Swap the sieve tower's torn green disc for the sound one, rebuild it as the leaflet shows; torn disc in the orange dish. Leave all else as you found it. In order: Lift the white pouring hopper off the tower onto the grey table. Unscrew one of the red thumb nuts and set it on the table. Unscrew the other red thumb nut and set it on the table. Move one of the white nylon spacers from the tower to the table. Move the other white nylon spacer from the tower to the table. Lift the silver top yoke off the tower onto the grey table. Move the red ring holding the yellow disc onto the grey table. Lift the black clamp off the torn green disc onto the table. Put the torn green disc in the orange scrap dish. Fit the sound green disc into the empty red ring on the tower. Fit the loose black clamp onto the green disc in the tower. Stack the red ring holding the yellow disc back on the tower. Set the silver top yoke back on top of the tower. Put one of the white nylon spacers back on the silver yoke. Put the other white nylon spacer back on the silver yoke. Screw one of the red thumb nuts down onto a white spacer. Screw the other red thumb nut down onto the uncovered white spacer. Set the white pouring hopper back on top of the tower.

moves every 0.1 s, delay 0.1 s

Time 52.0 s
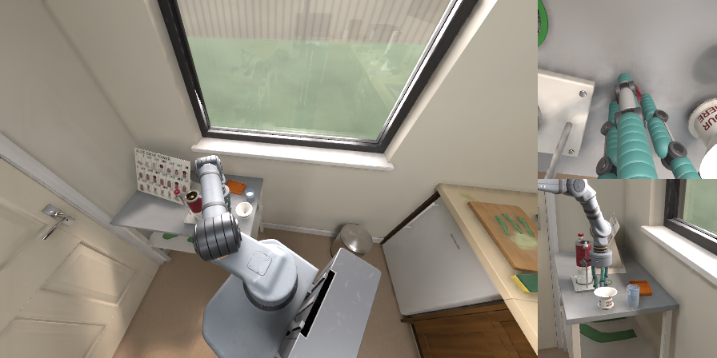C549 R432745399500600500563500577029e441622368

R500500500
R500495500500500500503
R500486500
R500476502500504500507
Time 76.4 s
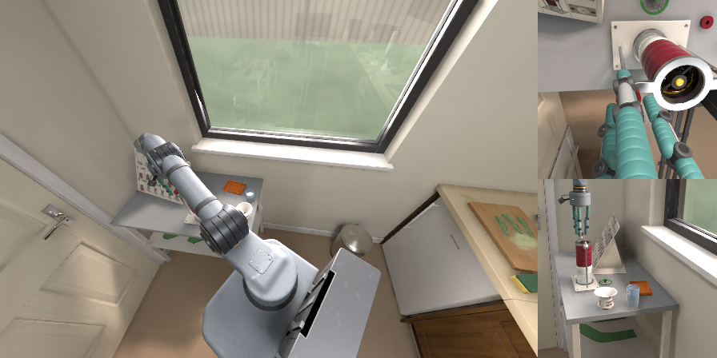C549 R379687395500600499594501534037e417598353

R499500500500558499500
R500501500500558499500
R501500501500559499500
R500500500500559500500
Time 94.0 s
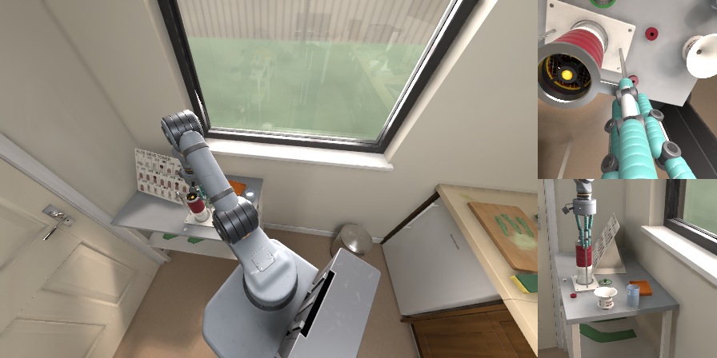C549 R415691388500600500563500577016e438573357

R500493500
R500485500
R500478500
R502475499500499500500
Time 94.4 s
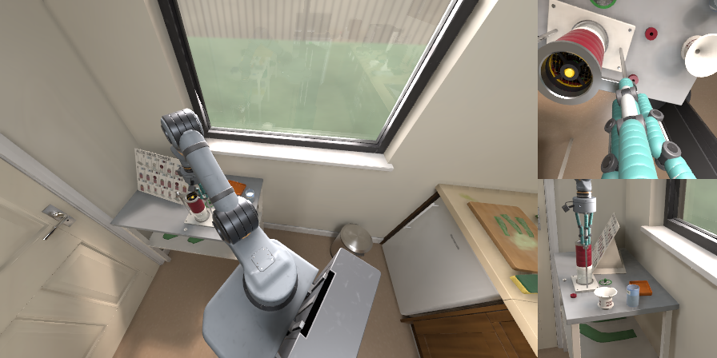C549 R415686388500600500563500577016e440569355

R510479492500497500500
R518487484500494500500
R525505479500492500500
R527523478499491500500
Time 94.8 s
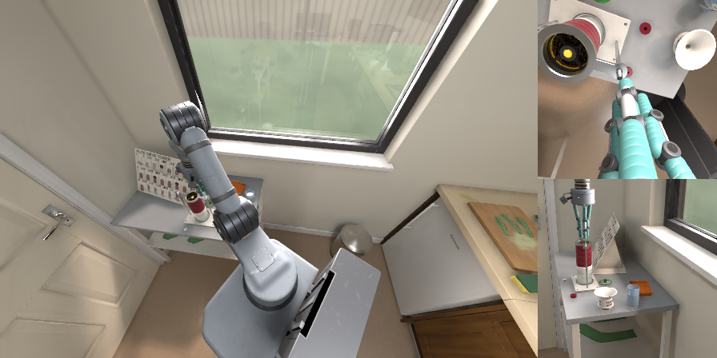C549 R419679385500600501560500580016e444563351

R525536480499491499500
R521541483500491499500
R519543485500491500500
R517542486500491500500
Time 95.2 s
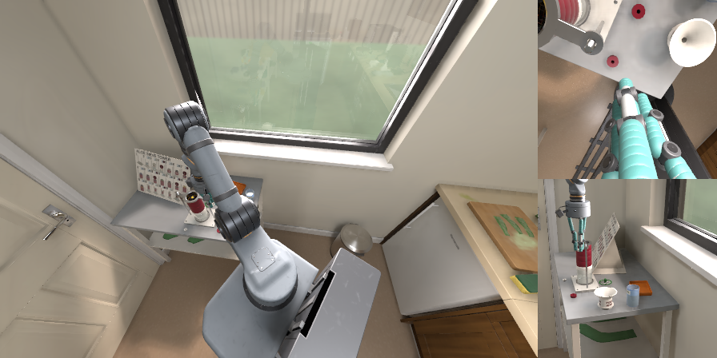C549 R430693376500600500548500588016e444566354

R516543488500491500500
R514544489500491500500
R513546490500491500500
R511546491501491500500
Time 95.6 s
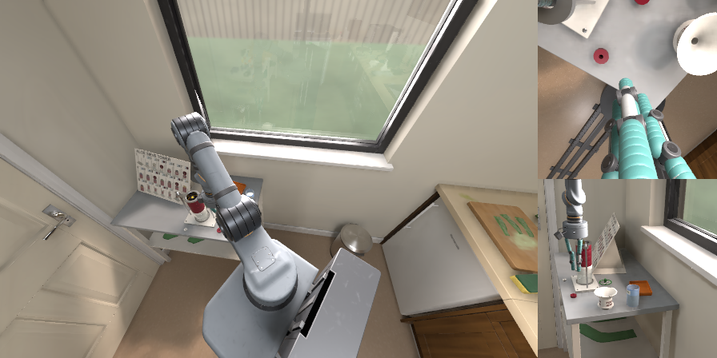C549 R437712370500600500535500594016e440580364

R510546492501490500500
R509545493500490500500
R505538495500492501500
R503530497500494501500
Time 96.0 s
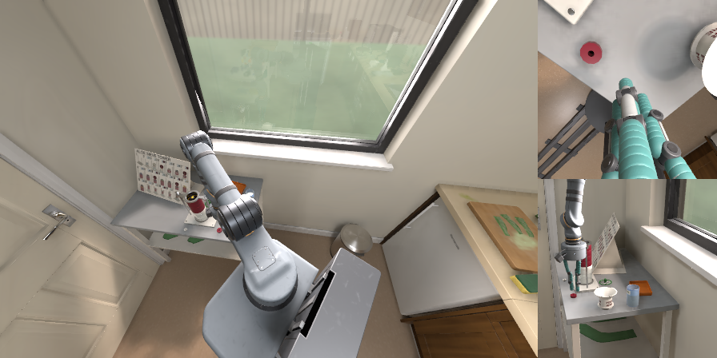C549 R441733366500600500521500598016e436600371

R502523499
R500518500
R500512500
R500508500
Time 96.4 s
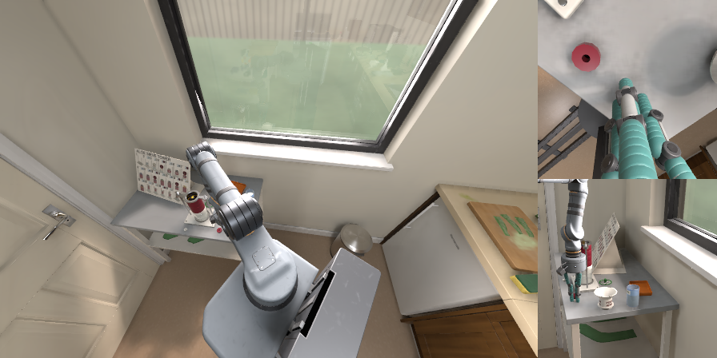C549 R442745366500600500516501599016e436613373

R500505500
R500503500
R500502500
hold
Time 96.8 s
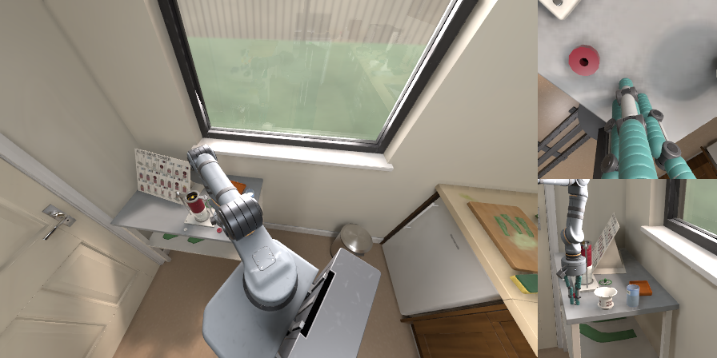C549 R442746366500600500516500599016e436614373

hold
R500502500500500500510
R500502500500500500506
hold
hold
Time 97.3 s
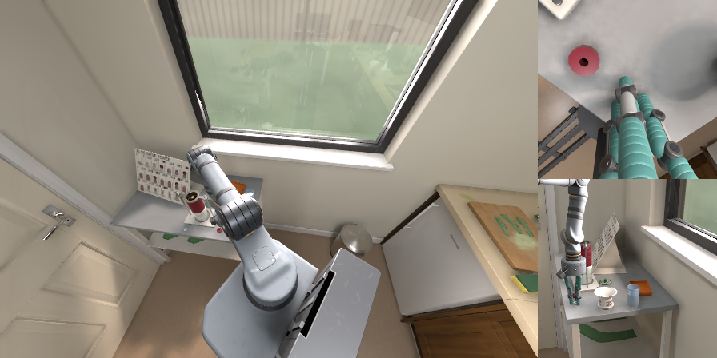C549 R442747365500600500516500599023e436614373

R500496500500500500506
R500489500
R496480500500500500540
R491473499500500500540
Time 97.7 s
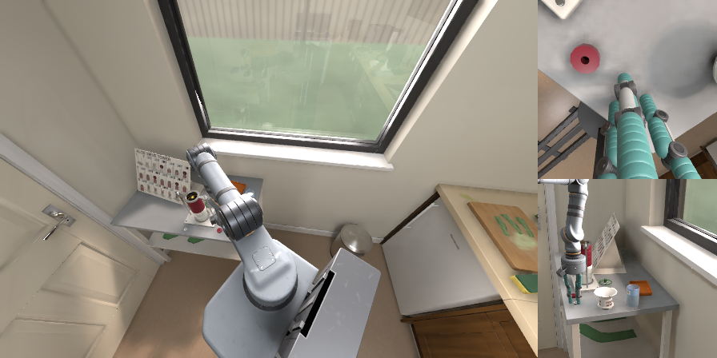C549 R442744366500600500516500599031e436612373

R486466497500500500540
R481458497500500500540
R479455498500500499540
R478454498500500499537
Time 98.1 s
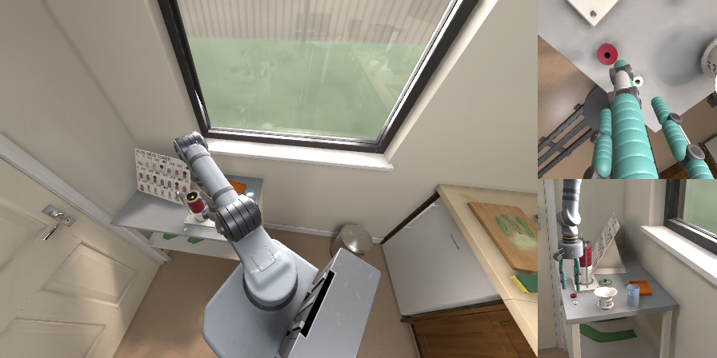C549 R435727365500600500516500599064e433597368

R477454499
R477455501499500500500
R476455503
R475456505
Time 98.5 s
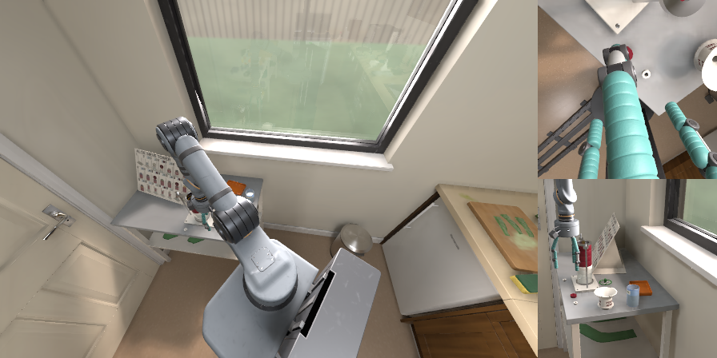C549 R424705365500600500516500599096e433574354

R472457508
R471459511
R470464517
R467469524
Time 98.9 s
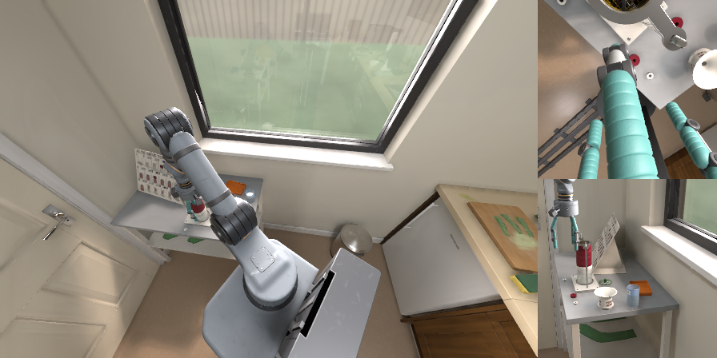C549 R414689369500600500516500599096e435566347

R468479531
R469491538
R474501540500500501500
R482507534
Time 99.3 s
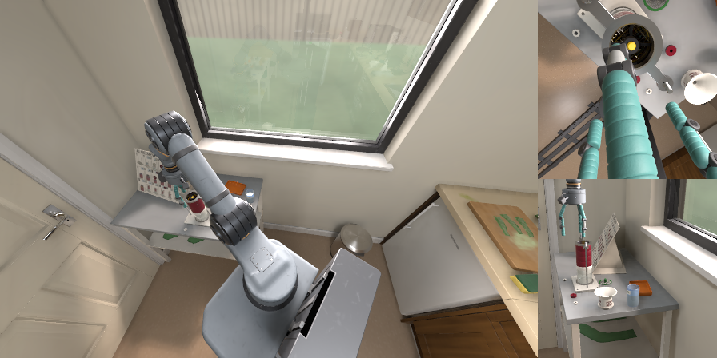C549 R401681384501600500516500599096e433570349

R490507524
hold
R499501502
R500500500
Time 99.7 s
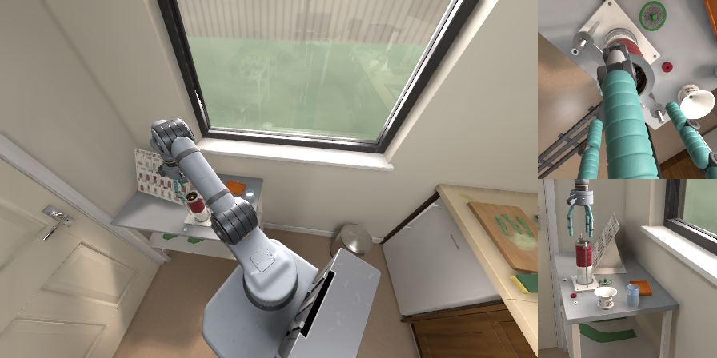C549 R397683391500600500516500599096e430578355

hold
R499507501
R499520501
R499525500
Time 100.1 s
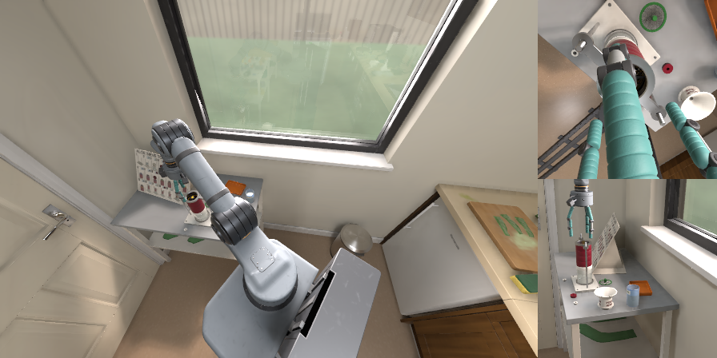C549 R397687392500600500516500599096e429580356

R500521500
R500513500500500500479
R501508500
R500505500
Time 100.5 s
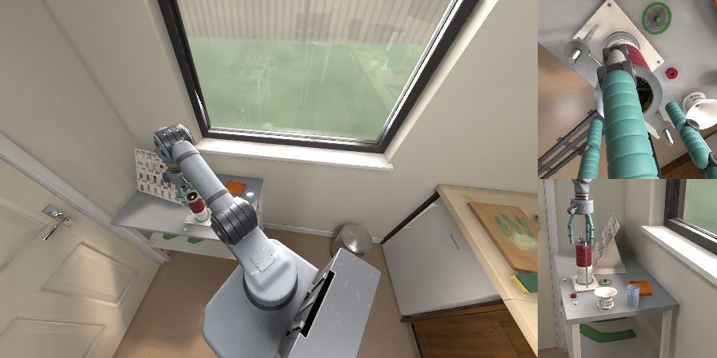C549 R397694392500600500516500599094e428584357

hold
hold
R500500500501500500494
hold
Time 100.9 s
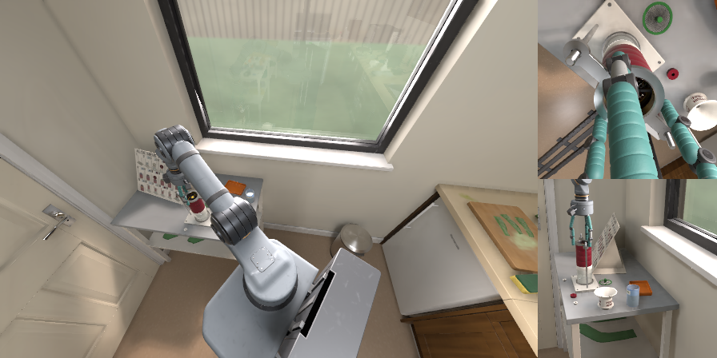C549 R397695392500600500516500599078e428584358

hold
hold
R500491501
R500481500
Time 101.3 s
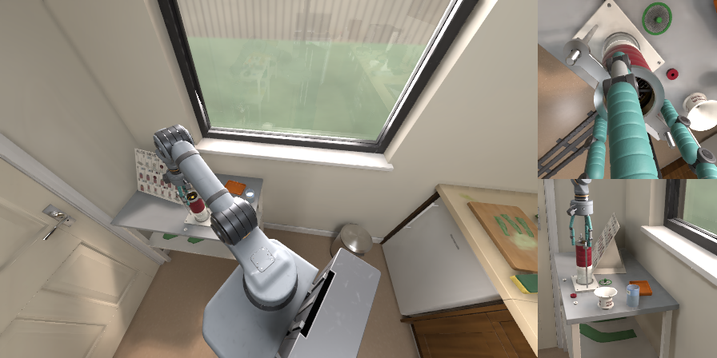C549 R397694392500600500516500599078e428584357

R500472500500500500500
R502468501
R513474509499504500500
R525484519499509500500
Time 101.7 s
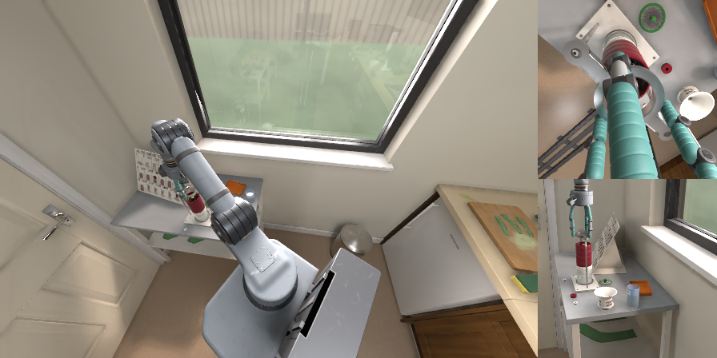C549 R397682392500600501516499599078e430578355

R536494528500512500500
R541503530500513500500
R540517529500514500500
R536529526500514500500
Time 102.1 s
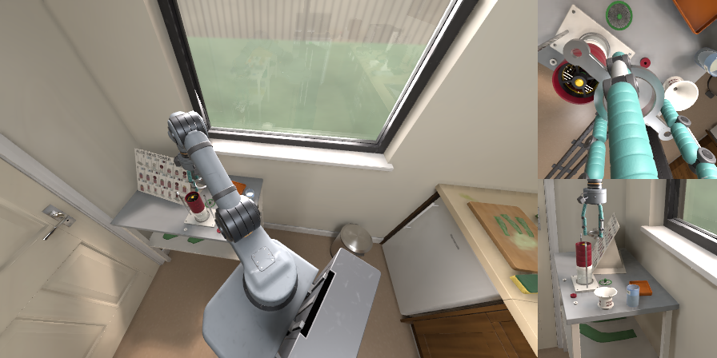C549 R413681404500600500534500594078e440575361

R529539522500514500500
R524545519501514500500
R519549515501514500500
R516551512501514500500
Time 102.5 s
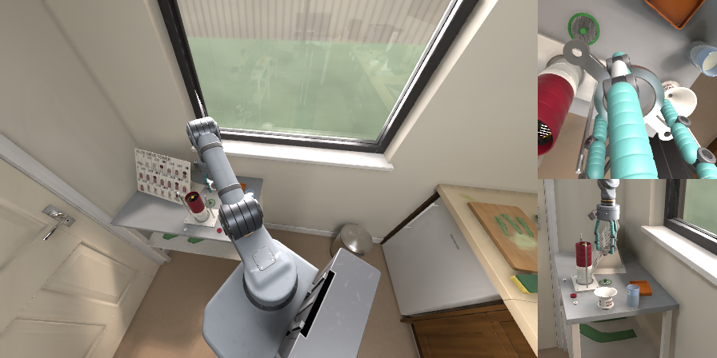C549 R426699412500600499554501584078e446585371

R512553510501514500500
R509552508501514500500
R507554506501514500500
R505552505501514500500
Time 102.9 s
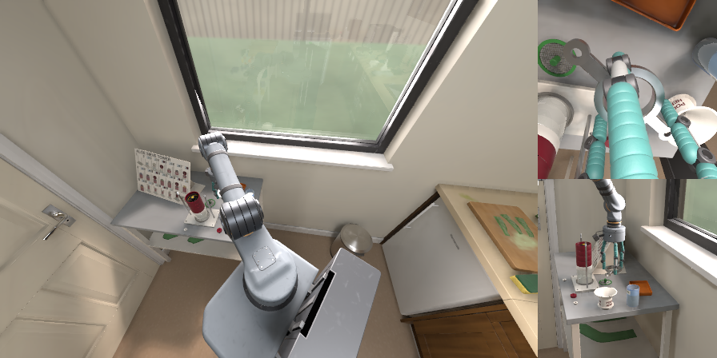C549 R432723416500600499571500571078e447604378

R503546503501512500500
R501535502501508501500
R500526501501505501500
R499519500
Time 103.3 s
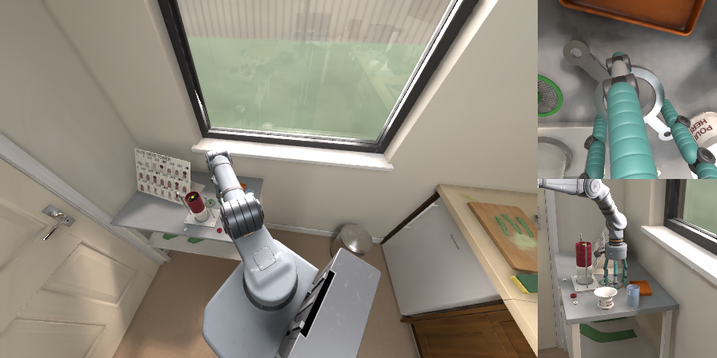C549 R433742417500600499581500558078e449626380

R499513500
R499508500
R500504501
R500503500
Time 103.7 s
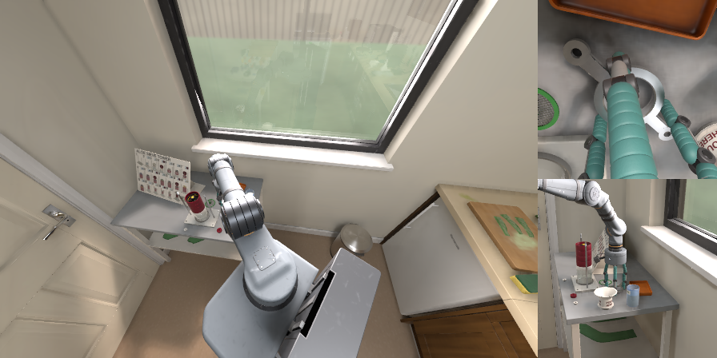C549 R433746417500600500581500558078e449631379

R500502500
hold
hold
R500501500500500500510
R500501500500500500506
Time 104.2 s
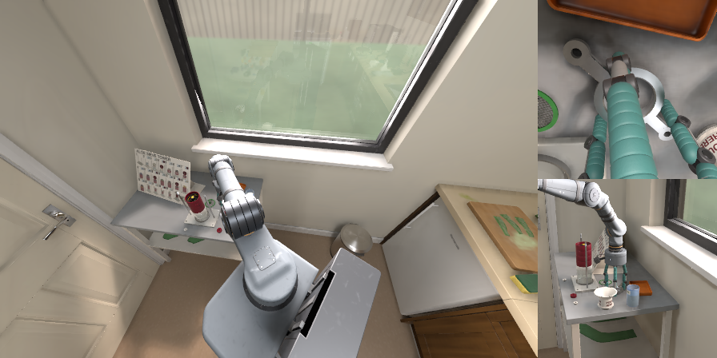C549 R433747418500600500581500558078e449631379

hold
hold
R500498500500500500508
R500491500
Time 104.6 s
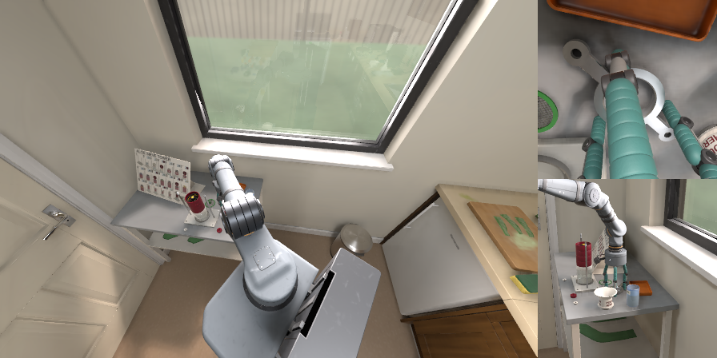C549 R433747417500600500581500558084e449631379

R499482501500499500500
R494474506500496500500
R489468511500492500500
R485461513500488499500
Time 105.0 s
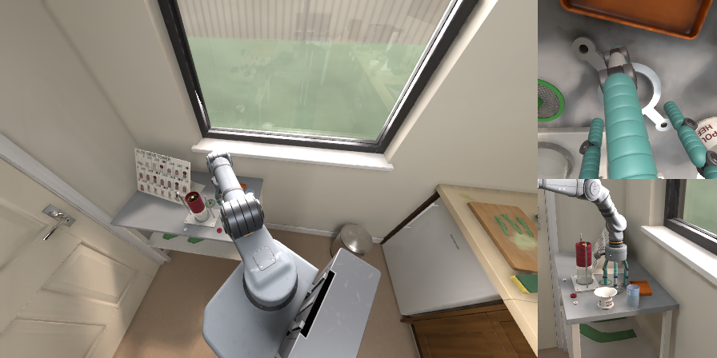C549 R432740419499600500580500560092e448624380

R484454510499486499500
R483449505499486500500
R483448500500486500500
R482450494500486500500
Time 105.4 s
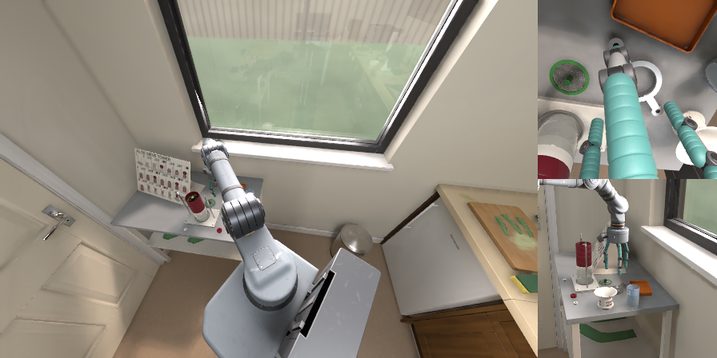C549 R425720423500600500566500575092e446613379

R480451489500486500500
R479454483499486500500
R478457477499486499500
R476463470499486499500
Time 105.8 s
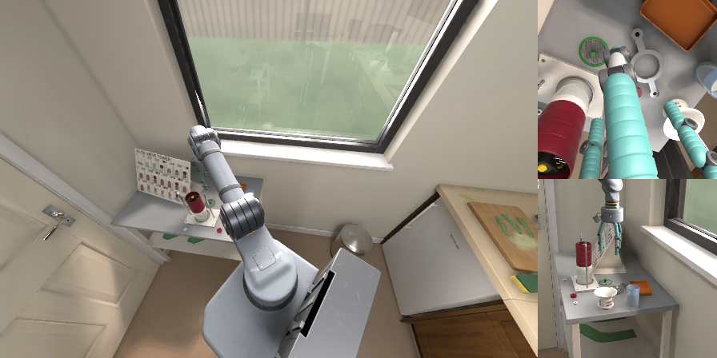C549 R417699419499600501549500587092e442596374

R473471463499486500500
R472482459500486500500
R472490457500486499500
R477498462499488499500
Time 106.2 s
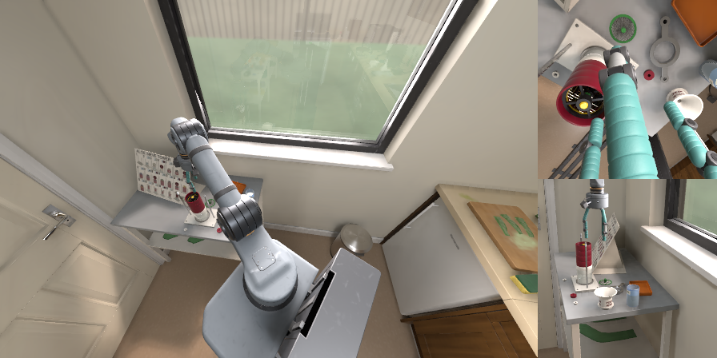C549 R405686404499600501529499596092e436582363

R482502471499491500500
R491503485
hold
hold
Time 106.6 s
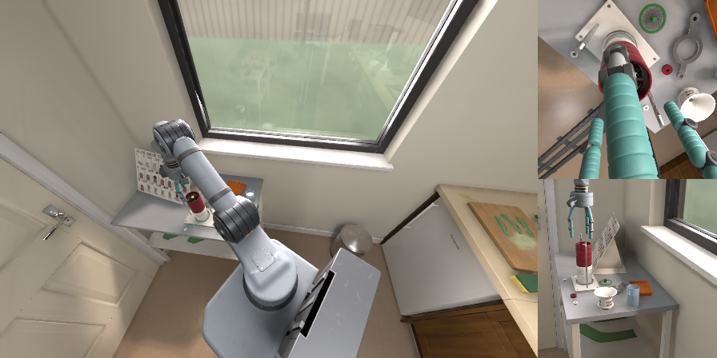C549 R397685392500600501516499599092e431579356

hold
R500516500
R500530500
R500529500
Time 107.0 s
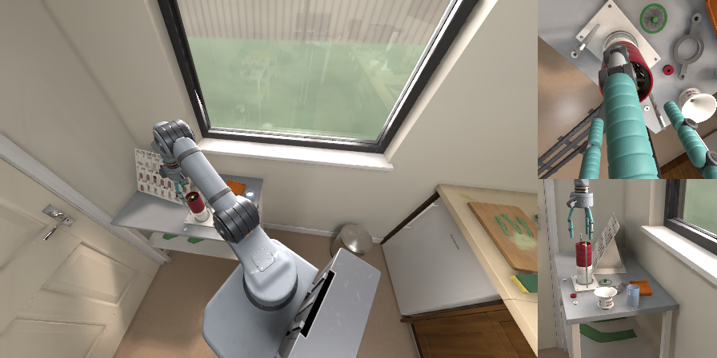C549 R397688392500600500516500599092e430580357

R500518501500499500479
R500511500
R500507499
R500504500
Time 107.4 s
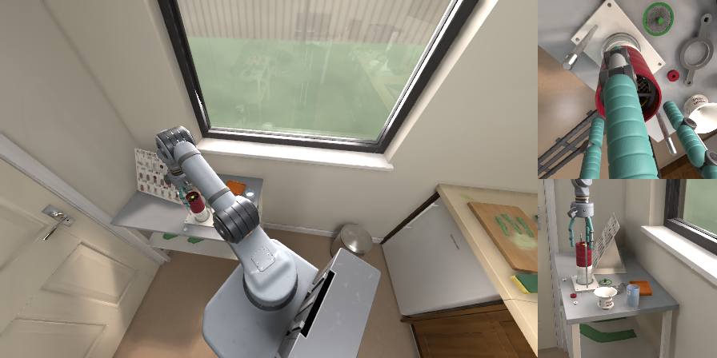C549 R397697392500600500515500599087e428586358

hold
hold
hold
R500500500500500500495
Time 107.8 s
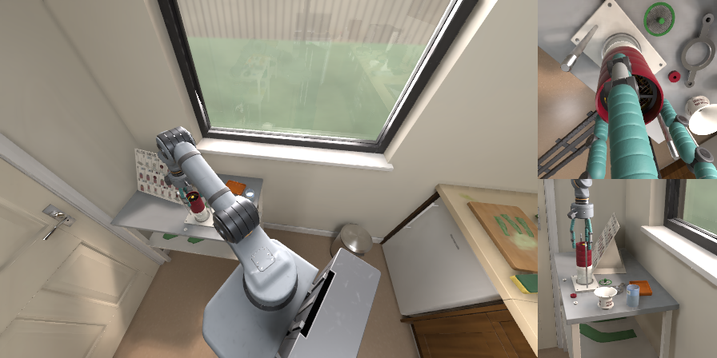C549 R397698392500600500515500599074e428587359

hold
hold
R500489500
R500478499
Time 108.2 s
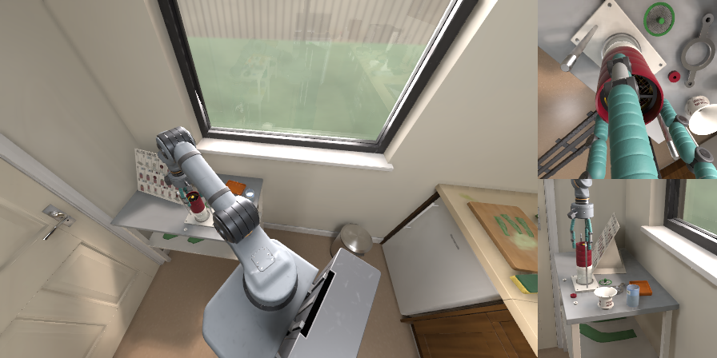C549 R397698392500600500515500599074e428587359

R500470493
R500466485
R507463477
R517466471
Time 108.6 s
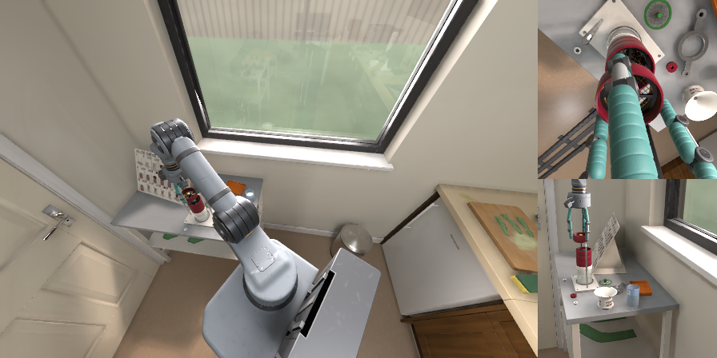C549 R397684387499600500515500599074e430577354

R530481469
R541498471
R545514477499501499500
R543525482
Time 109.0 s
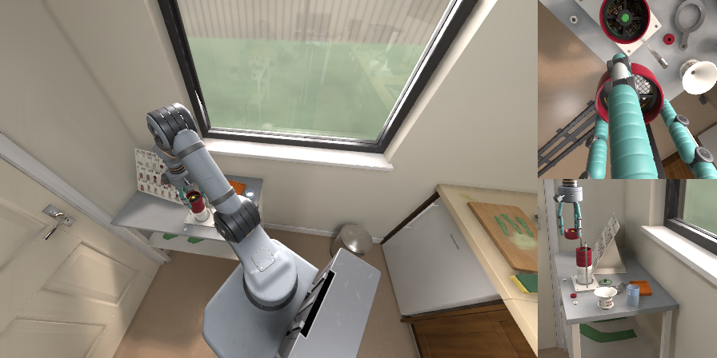C549 R411678375499600501515499599074e439563346

R541533486
R540536489
R538538492
R536540494
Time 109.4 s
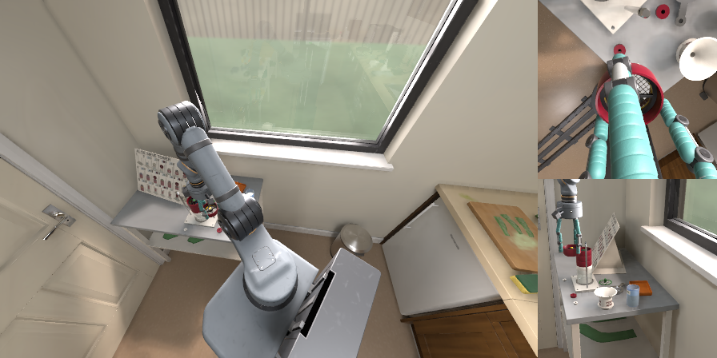C549 R431695368500600500516500599074e443566353

R534542496
R533543498
R531544499
R529545500
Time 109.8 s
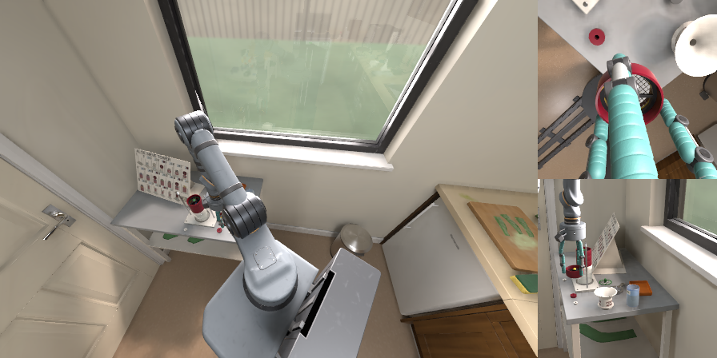C549 R445715366500600499516501599074e444581367

R528546502
R526545503
R522539503
R516530503
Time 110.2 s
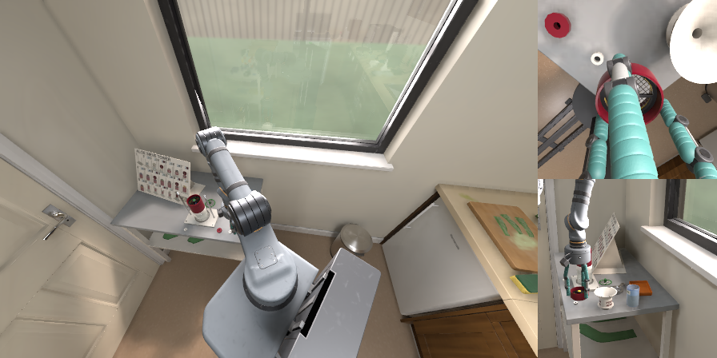C549 R455732367500600499516501599074e448598377

R509522501
R503517500
R499512500
R499508500
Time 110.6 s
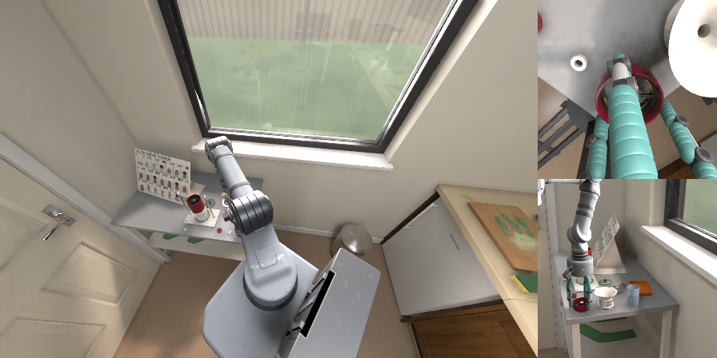C549 R459742367500600499516501599074e451610381

R500505500
R500503500
R500502500
hold
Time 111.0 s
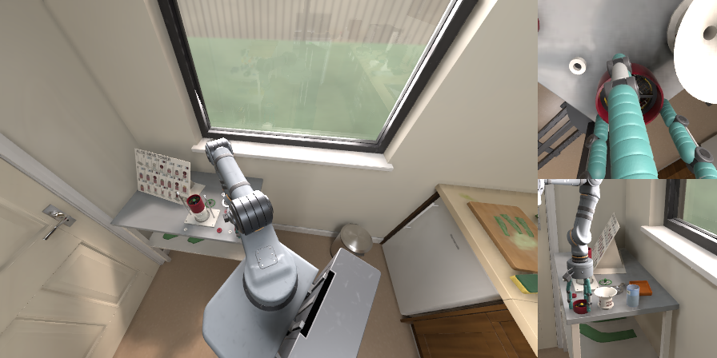C549 R458744368500600499516501599074e451613381

hold
R500502500501500500510
R500502500501500500506
hold
hold
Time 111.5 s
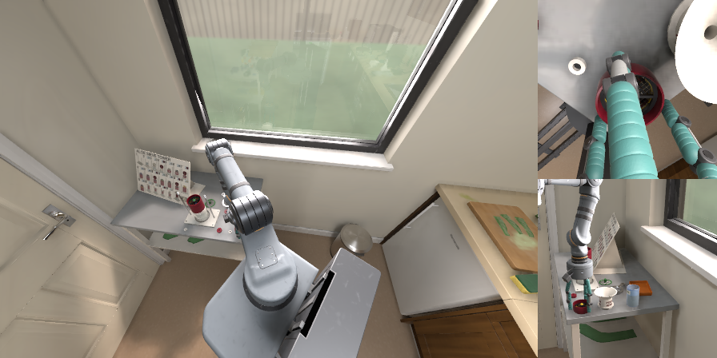C549 R459744367500600500516500599080e451613381

R499493500500500500507
R500481500
R501472503500500500512
R501469508
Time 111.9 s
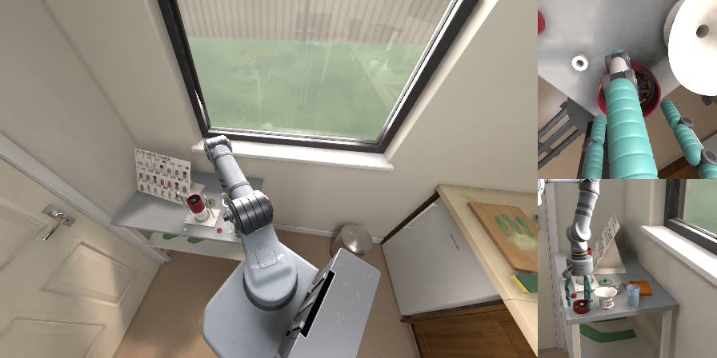C549 R458739368499600500516500599087e451609381

R500465514
R496459519
R490457521
R483458521
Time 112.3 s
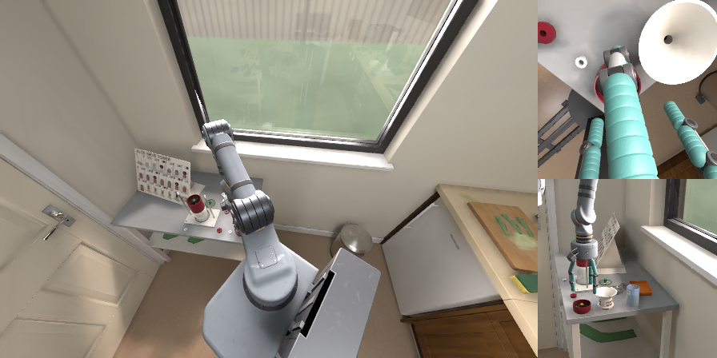C549 R456720375499600500516500599092e455587376

R475461522
R470466521
R464470520
R459473518
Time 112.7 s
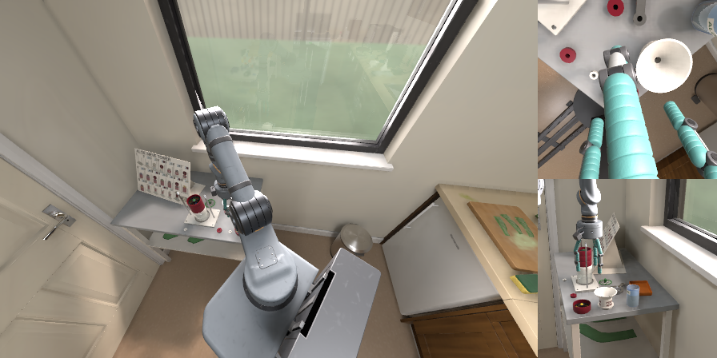C549 R444704385500600500516500599092e453575368

R455477516
R454481513
R453485511
R451488508
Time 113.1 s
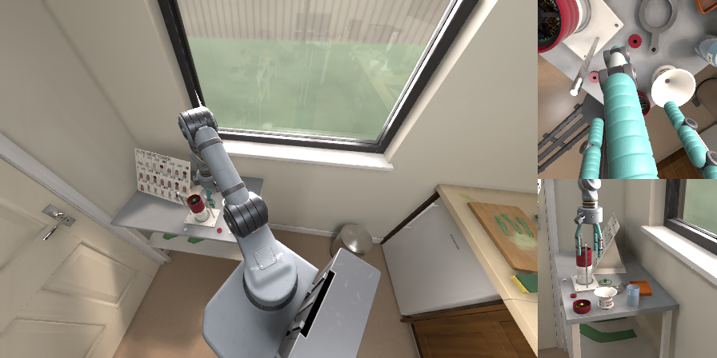C549 R427696390500600500516500599092e447573363

R450491505
R449493502
R454496499
R461498497500499501500
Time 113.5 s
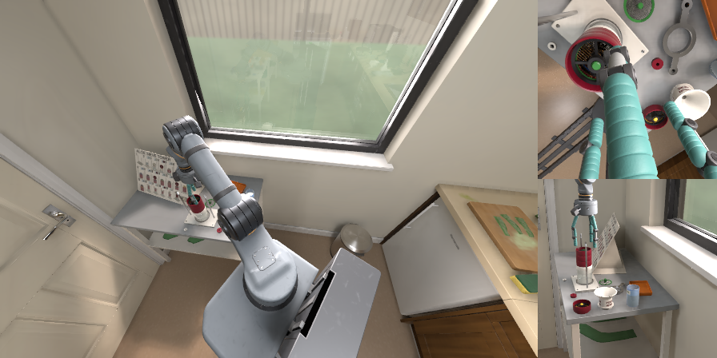C549 R406692392501600500516500599092e436578360

R475500497
R490500499
hold
hold
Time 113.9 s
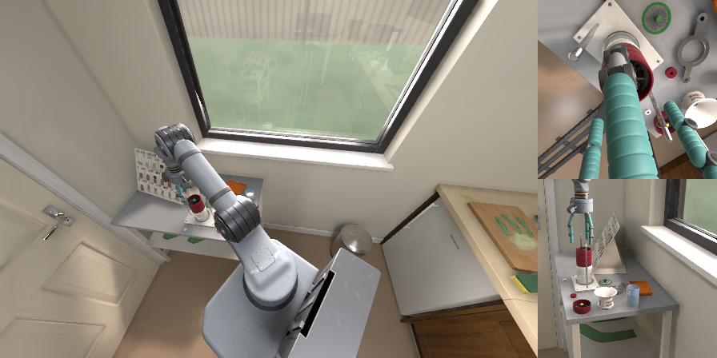C549 R397692392500600500515500599092e429583357

hold
R500515500
R500529500
R500529500
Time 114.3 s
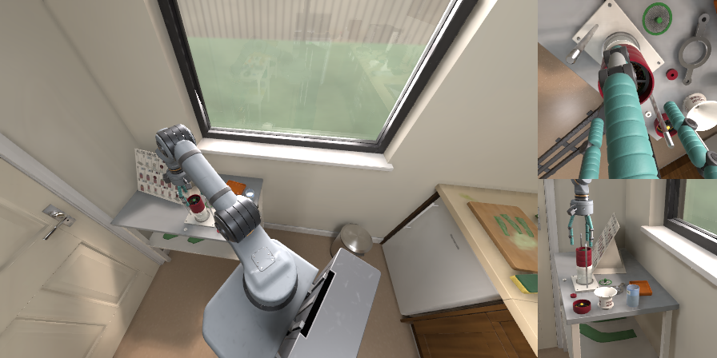C549 R397697392500600500515500599092e429584358

R499519501500501500475
R500512500
R500507500
R500504500
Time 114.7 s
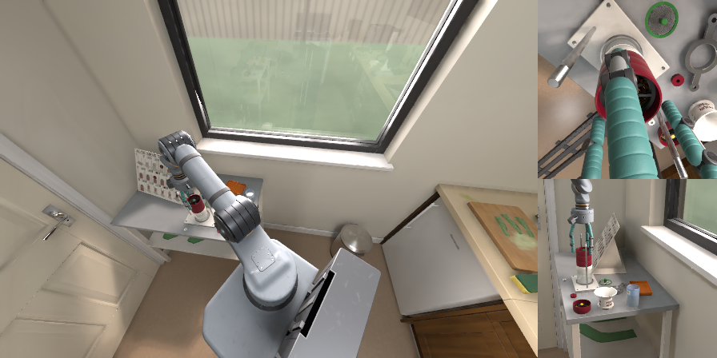C549 R397705392500600500516500599082e427591360

hold
hold
hold
hold
